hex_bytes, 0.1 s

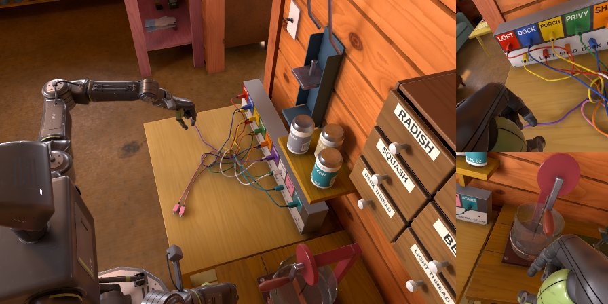R -11 870 277, -2 93 37, 100 0 5, 12, tips 15 28 125, 15 65 125, 6 44 74, -10 41 66, -22 39 59. L -138 1023 947, 17 97 -20, -76 0 -65, 6, tips 15 -31 124, 15 -62 125, 6 -44 75, -10 -40 67, -21 -39 60. Base. Camera 1125, 1 78 62, 100 -1 0

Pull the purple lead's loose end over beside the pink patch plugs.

800800800800800800E058008008008008008008008008008008008008008008007307A57D2800800800EED800800800800800800800800800800800800800800800800800800
